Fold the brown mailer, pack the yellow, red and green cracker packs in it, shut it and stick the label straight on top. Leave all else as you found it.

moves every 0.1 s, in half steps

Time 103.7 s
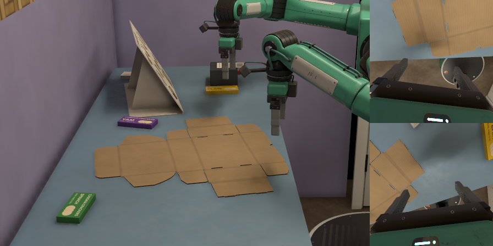C521 R531647736500600500527500596110e580604815 L555648613501600500527500596110e620624555

R503498501 L503498501
R503494501 L503494501
R503484501e499488498 L503484501e498484501
R503470501e499472498 L501470502e498468501
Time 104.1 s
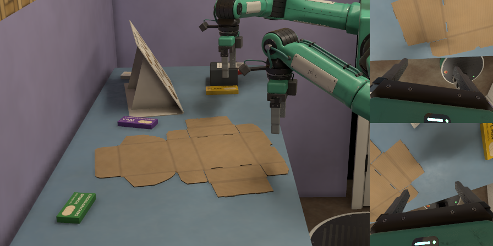C521 R531644736500600500527500596110e580603815 L555646613501600500527500596110e620623555

R504458503e499458498 L503458501e498456501
R504450503e499454498 L504448503e496452500
R501440502e498450496 L503438501e494450501
R501440502e498450496 L503440501e494448501
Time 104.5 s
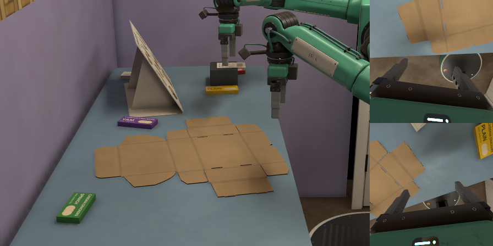C521 R531635736500600500527500596110e580593815 L555637613501600500527500596110e620614555

R503450501e499454498 L503450501e497450499
R503456501e499458498 L504456503e497456499
R503460501e499462498 L503460501e498460501
R503456501e499460498 L503456501e498456501
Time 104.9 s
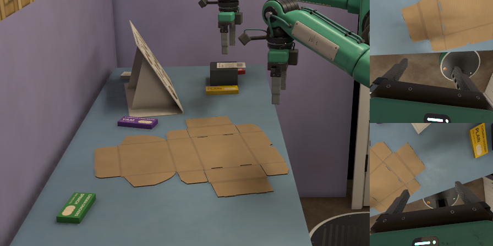C521 R531624736500600500527500596110e580584815 L555626613501600500527500596110e619605555

R504458503e499458498 L503456501e498454501
R504456503e499458498 L504456503e498454501
R503454501e499458498 L504454503e498454501
R503454501e498456496 L503454501e498452501
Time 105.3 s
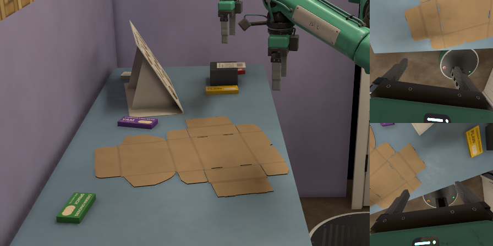C521 R531615736500600500527500596110e580575815 L555617613501600500527500596110e620595555

R503460501e499460498 L503460501e500454500
R502472504e499470498 L503472501e501460502
Re500484500 L501486502
R503496501 L501494502
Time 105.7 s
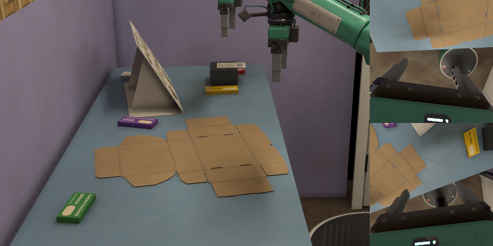C521 R531611736500600500527500596110e580568815 L555612613501600500527500596110e620588555

hold
hold
hold
hold
B498503507
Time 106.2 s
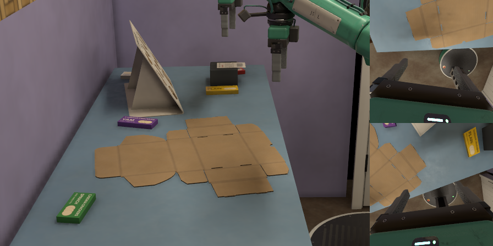C521 R531611736500600500527500596110e580568815 L555612613501600500527500596110e620588555

B494509521
B490515538
B486521552
B482525563
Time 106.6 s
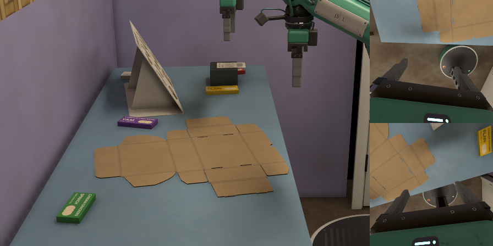C521 R531611716500600500517500599110e572568799 L567612596501600500517500599110e638589544

B479528569
B479528573
B480527570
B482525565
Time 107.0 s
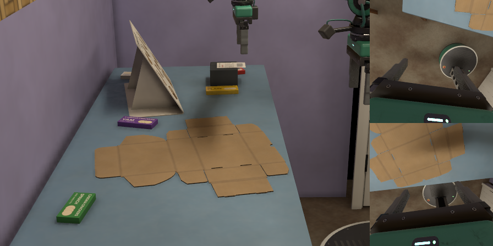C521 R539610673500600500496500600110e561568764 L598612563501600500496500600110e678589528

B484522555
B488517542
B493510525
B498504510
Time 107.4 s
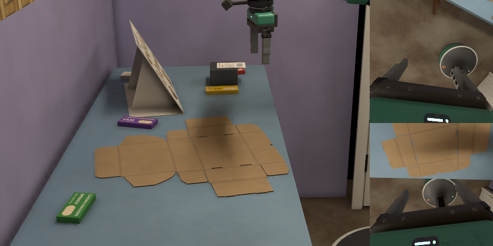C521 R548610648500600501484499599110e558568742 L621612547500600500484500599110e703588522

hold
hold
hold
hold
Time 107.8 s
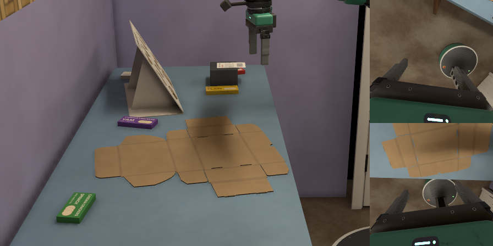C521 R546611649501600500484500599110e558568741 L620612548501600500484500599110e704588522

hold
hold
hold
R505496527499500503500
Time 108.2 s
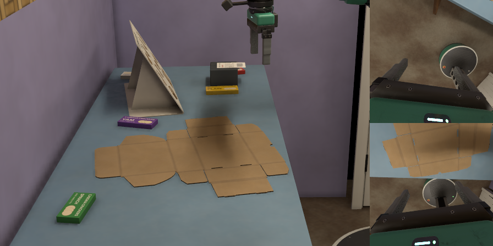C521 R547611649500600500484500599110e558568741 L620612547501600500484500599110e704588522

R509492552497500508500
R511488582498500513500
R514488601497500515500
R515488612498500517500e520494611
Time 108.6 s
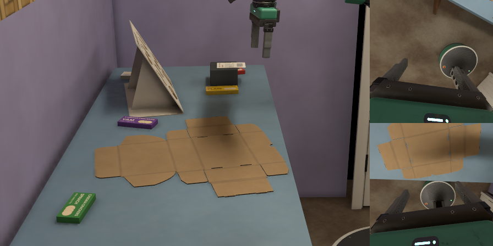C521 R549609663492600498483500599110e559567757 L620612547501600500484500599110e704588522

R516488613498500517500e528492614
R515488612499502516500e534494613
R515486612499502516500e541498609
R514486610498500517500e549500607
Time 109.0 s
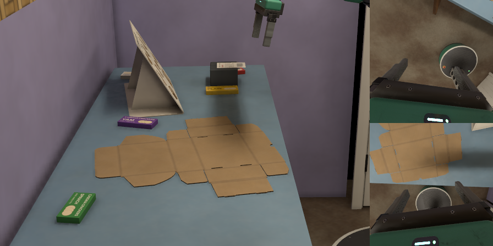C521 R552606687479598497484500599110e567566781 L620612547501600500484500599110e704589522

R515488607497500515500
R513490590498500513500
R510492567500500509500
R507496535
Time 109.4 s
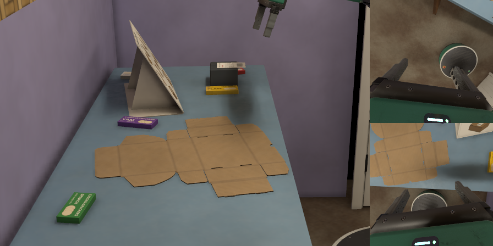C521 R554605704471595494484501599110e577567800 L620612548501600500484500599110e704588522

L502500499
hold
hold
R502498504
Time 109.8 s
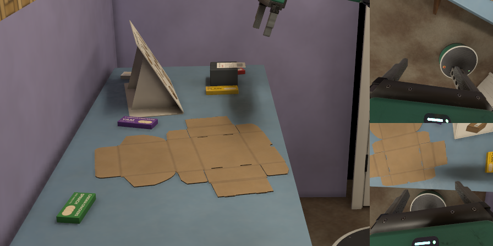C521 R554604706470595495484500599110e578567801 L620612547501600500484500599110e704589522

hold
hold
L502498504
L500500504
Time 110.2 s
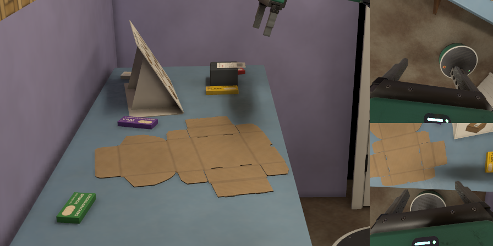C521 R554604707470595495484500599110e578567801 L620612547501600500484500599110e704589522

L501500506
L502502508502500499500
L501504511
L499504512e492508497
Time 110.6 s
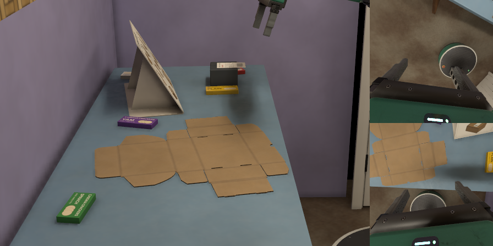C521 R554604707470595495484500599110e578567801 L620613549501600501484499599110e704588522

L499506512502500499500e492512497
L499506512e490508498
L500506513503500501500e491506500
L498506514503498501500e495508498
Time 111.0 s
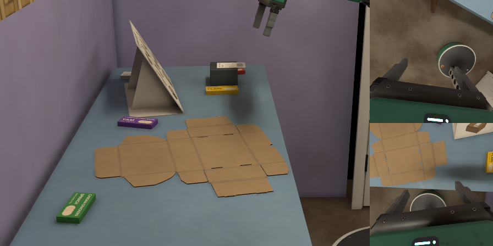C521 R554604707470595495484500599110e578567801 L620615551501600503483498599110e702591522

L498508513505496502500e496510500
L495508512505496502500e497512499
L494508510506496503500e492516502
L492510511505494504500e494520501
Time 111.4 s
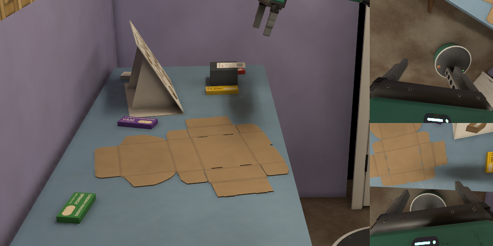C521 R554604707470595495484500599110e578567801 L618617553500600507480493598110e701594522

L492510511506492503500e494522501
R501498502 L490510514507494505500e490522503
L486510516507494505500e488524502
L484510517507494505500e489526501
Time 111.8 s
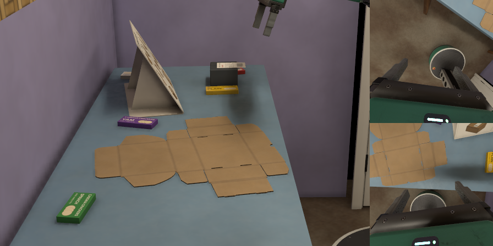C521 R554604707470595495484500599110e578567801 L615620556496599511476488596110e700599522

L482510518510494506500e486528503
L480510522510494506500e481526503
L479510525510494506500e481528503
L475508526510496506500e477528503
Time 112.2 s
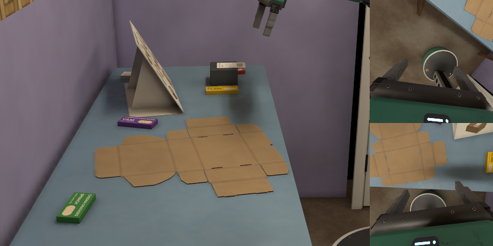C521 R554604707470595495484500599110e578567801 L611623560491598518472480594110e697605523

L473508530510496506500e468526503
L470506534509496504500e462526502
L468504537510498506500e461526502
L466500538510500506500e459524503
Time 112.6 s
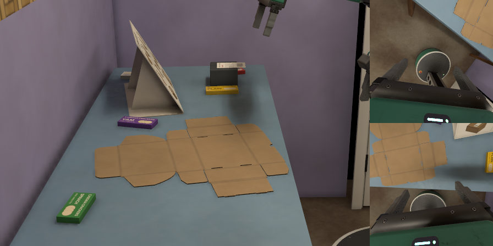C521 R554604707470595495484500599110e578567801 L605624566488596524471474592110e690611524

L466500543508500507500e453520504
L465498545507500505500e450520504
L464496548507502505500e447518503
L462492549507502505500e445514504
